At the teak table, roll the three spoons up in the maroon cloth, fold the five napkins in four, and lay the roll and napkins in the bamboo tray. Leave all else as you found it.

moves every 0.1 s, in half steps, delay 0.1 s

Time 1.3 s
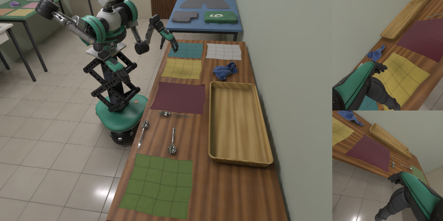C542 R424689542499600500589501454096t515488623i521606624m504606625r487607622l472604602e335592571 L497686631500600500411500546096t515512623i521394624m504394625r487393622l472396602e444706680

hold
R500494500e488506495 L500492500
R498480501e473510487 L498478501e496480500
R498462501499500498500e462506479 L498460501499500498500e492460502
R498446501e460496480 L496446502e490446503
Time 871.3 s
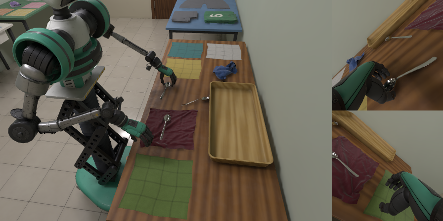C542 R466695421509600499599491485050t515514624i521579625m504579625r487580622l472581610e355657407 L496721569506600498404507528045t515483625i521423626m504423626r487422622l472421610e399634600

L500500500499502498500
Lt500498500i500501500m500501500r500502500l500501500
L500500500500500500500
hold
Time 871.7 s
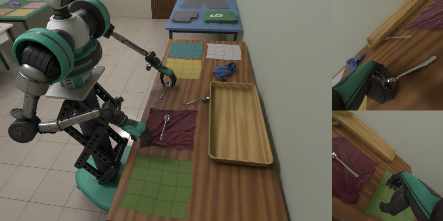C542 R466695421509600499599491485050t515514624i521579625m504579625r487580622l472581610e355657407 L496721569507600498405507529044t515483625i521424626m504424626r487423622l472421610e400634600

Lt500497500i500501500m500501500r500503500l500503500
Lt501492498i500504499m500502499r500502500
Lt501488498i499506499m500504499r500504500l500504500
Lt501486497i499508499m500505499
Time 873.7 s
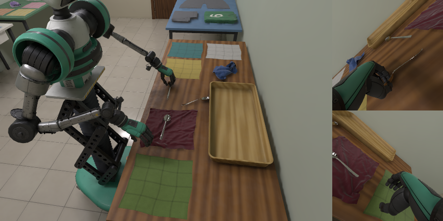C542 R466695421509600499599491485050t515514624i521579625m504579625r487580622l472581610e355657407 L496721569507600498404507529008t516461622i521438624m504437624r487437621l473437610e400634600

L500500500500500500500t501488495i500509497m500503499
L500498500499500498500t501488495m500503499r501502500
L497498499i500510497l500501500
L497498499499500498500m500502500
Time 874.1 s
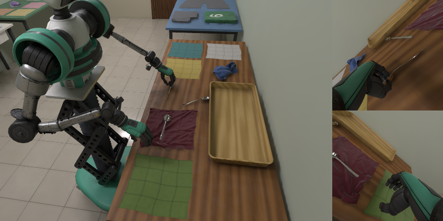C542 R466695421509600499599491485050t515514624i521579625m504579625r487580622l472581610e355657407 L496721569508600497405508529003t517457621i521439624m504440623r488437621l473438610e399634600

Lt500491497i499510497r500504499
L500498500499500498500i499510497l500501500
L500496500t500490497i499510497m500502500
L498496501499500498500t501489496i500511497l500502500
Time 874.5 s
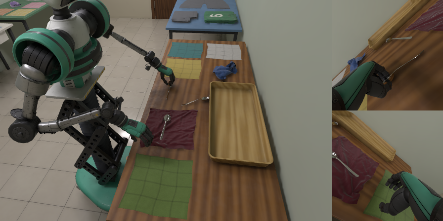C542 R466695421509600499599491485050t515514624i521579625m504579625r487580622l472581610e355657407 L496720568509600497405510528002t516457621i521440624m504441623r488439621l473439610e399634600

L498496501501500497500t501492497i500509497r500501500
L500496500t500495499i500508498l500502500
L500496500499500498500t500495498
L500494500498500496500t500494498
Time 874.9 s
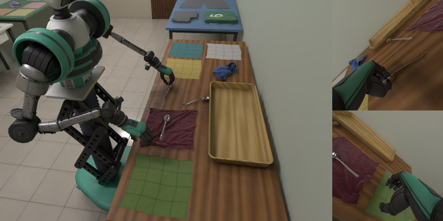C542 R466695421509600499599491485050t515514624i521579625m504579625r487580622l472581610e355657407 L496719568510599497405511528001t516457622i521441625m504442624r488439621l473441610e397634600

L499490498495500494500t501492498m500502500l500501500
L500484496494502492500
L500480496492502493500t501492497i499507498
L500480496491500491500t501491496i499508497m500502499l500502500
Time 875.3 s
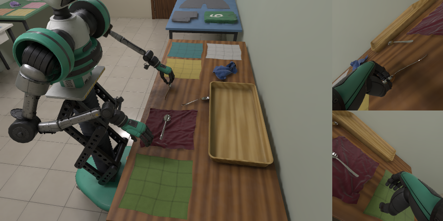C542 R466695421509600499599491485050t515514624i521579625m504579625r487580622l472581610e355657407 L496717568515599494406516529000t516457623i521442625m504443624r488439621l472442610e397632601

L500480496491500491500
L500480496491500491500
L500482496492502493500
L500482496491502491500
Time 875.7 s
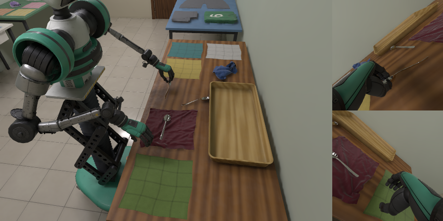C542 R466695421509600499599491485050t515514624i521579625m504579625r487580622l472581610e355657407 L496713567520597487407523527000t516457622i520443624m504443624r488439621l472444610e396629603

L500482496491500491500
L497480495491500491500
L497480495492500493500
L499480494492502493500
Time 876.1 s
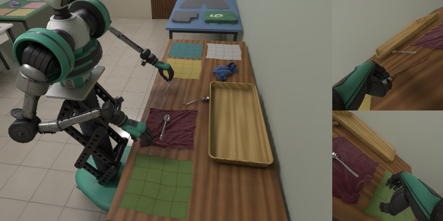C542 R466695421509600499599491485050t515514624i521579625m504579625r487580622l472581610e355657407 L496709566526595482408530526000t516457622i520443624m504443624r488439621l472444610e396626605

L500482496491502491500
L500484496491500491500
L499488498
L499494498
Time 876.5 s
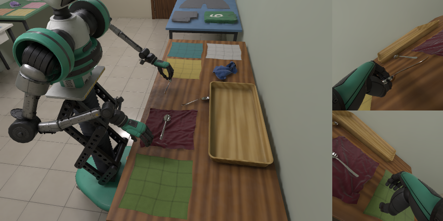C542 R466695421509600499599491485050t515514624i521579625m504579625r487580622l472581610e355657407 L496706565531592476410537525000t516457622i520443624m504443624r488439621l472444610e396622606

hold
hold
hold
L500500496t501490497r500500501
L500500487499500498500
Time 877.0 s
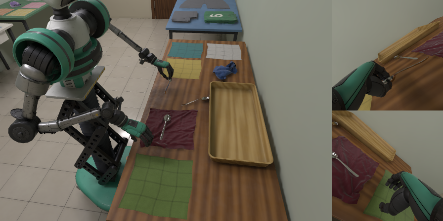C542 R466695421509600499599491485050t515514624i521579625m504579625r487580622l472581610e355657407 L496706565531592476410537525000t516457622i520443624m504443624r488439621l472444610e396622606

L498498474
L496498462499500498500m500502499r500502499
L495498448498500496500
L495500439499500494500
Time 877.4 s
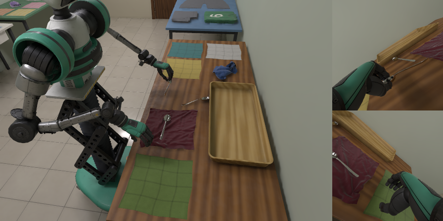C542 R466695421509600499599491485050t515514624i521579625m504579625r487580622l472581610e355657407 L496705559532591476411538524000t516457623i520443624m504443624r488439622l472444610e392627604

L493498431
L492498425499500494500
L493498418t501490496i500508498r499500500
L492500412497500495500
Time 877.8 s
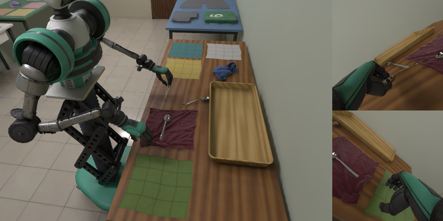C542 R466695421509600499599491485050t515514624i521579625m504579625r487580622l472581610e355657407 L495705544536590475412542524000t516457623i520443624m504443624r488440622l472444610e384640593

L491500410497500495500
L493498409498500492500
L493498409498500492500
L492498412498500492500
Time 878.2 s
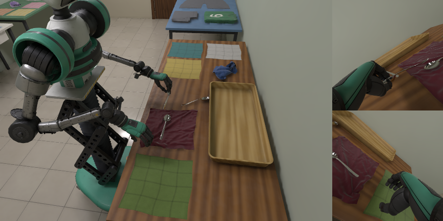C542 R466695421509600499599491485050t515514624i521579625m504579625r487580622l472581610e355657407 L494705526540588474414546524000t516457623i520443625m504443624r487439622l472444610e378652576

L491498414499500494500
L491498419497500495500
L493500427497500495500
L495500435497500495500
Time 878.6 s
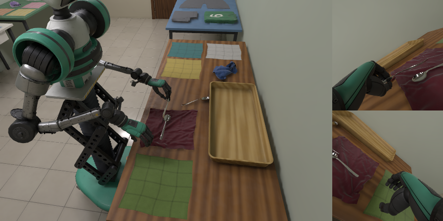C542 R466695421509600499598491485050t515514624i521579625m504579625r487580622l472581610e355657407 L493705509544586473416550523000t516457623i520443625m504443624r487439622l472444610e374659559

L495500444t501489496i500509497m500503500l500501500
L496500453498500496500
L495502460498500496500
L494506467500500496500t501487495
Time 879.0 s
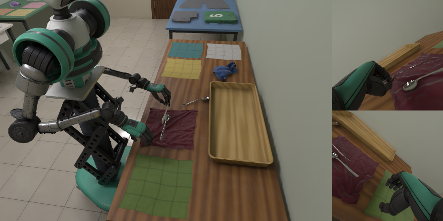C542 R466695421509600499599491485050t515514624i521579625m504579625r487580622l472581610e355657407 L492705498546584472418552522000t516458623i521443625m504443624r487439622l472445610e373661548

L496510471498500496500
L496514471498500496500
L497518472
L496520475499500498500
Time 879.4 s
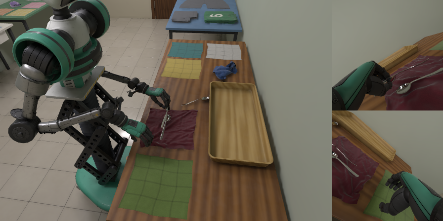C542 R466695421509600499599491485050t515514624i521579625m504579625r487580622l472581610e355657407 L491707492548583472419555522000t516458623i521443625m504443624r487439622l472445610e373661543

L497522477499500498500
L498520479498500496500
L497518481
L497516486
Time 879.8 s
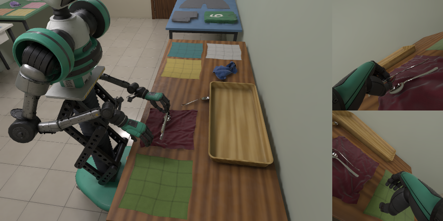C542 R466695421509600499599491485050t515514624i521579625m504579625r487580622l472581610e355657407 L491711488550582471420556521000t516458623i521443625m504443624r487439622l472445610e374662540

L499514489
L501508493
hold
L499500498
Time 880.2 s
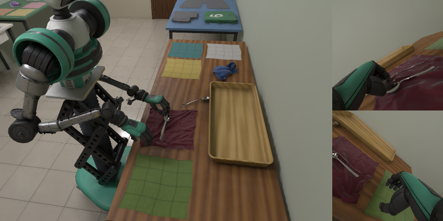C542 R466695421509600499599491485050t515514624i521579625m504579625r487580622l472581610e355657407 L491714486550582471420556521000t516458623i521443625m504443624r487439622l472445610e374662538

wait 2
L500500500
L500502500501500497500
L500506500
L500508500502502499500
L502508499
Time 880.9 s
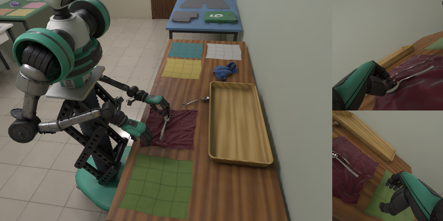C542 R466695421509600499599491485050t515514624i521579625m504579625r487580622l472581610e355657407 L491714485551581471421557522000t516458623i521443625m504443624r487439622l472445610e375662538

L502508499502502499500
L500510500502502499500i500510496m501503498r501500501
L500510500
L500506500
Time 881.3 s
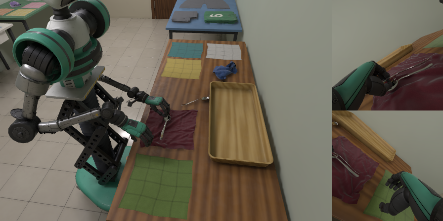C542 R466695421509600499599491485050t515514624i521579625m504579625r487580622l472581610e355657407 L491716485551581472421557523000t516458623i521443625m504444624r487439622l472445610e376663539

L500504500502502499500t501488495i499508497m500503499r500503499
Lt501491497i499507498m500502500r500504499
Lt501494498i499505499m500501500r500503499
L500498500501500502500t500498499i500502499r500499500
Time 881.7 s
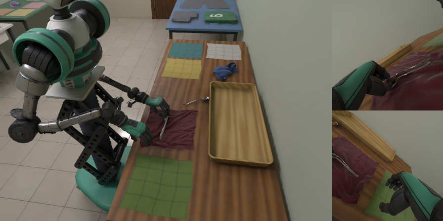C542 R466695421509600499599491485050t515514624i521579625m504579625r487580622l472581610e355657407 L491717485551582472422557525000t516458623i521443625m504443624r487440623l472445610e377663540

L498496501t500499500i501500500m500500499
L498496501501500502500t500500499i501499500m500499500r500497501l500499500
L497498499500500504500t500499500i500501500r500499500
Lt500500499i500500499m500499500r500498500
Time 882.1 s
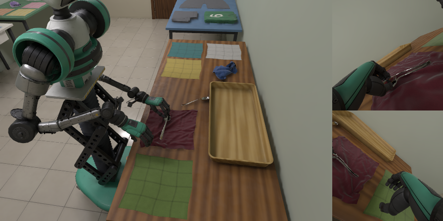C542 R466695421509600499599491485050t515514624i521579625m504579625r487580622l472581610e355657407 L491717485550582472421556525002t516460624i522443626m505443624r487438623l472445610e376663539

L498498501t500501500i500498499m500498500r500497500l500497500
L498498501501500502500t500504500i500495500m500496500r500496500l500495500e500500504
Lt500504500i500495500m500498500l500496500e500500504
Li500497500
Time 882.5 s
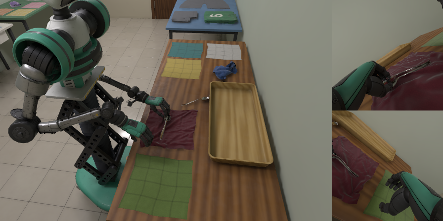C542 R466695421509600499599491485050t515514624i521579625m504579625r487580622l472581610e355657407 L490717485548583472420555525006t516461624i522440625m505441624r487435623l472442610e376663539

Lt500503500i499500500r500501500l500496500
Lt499504500m500499500r500502499l500495500
Lt499504501m500498501r500503499
hold
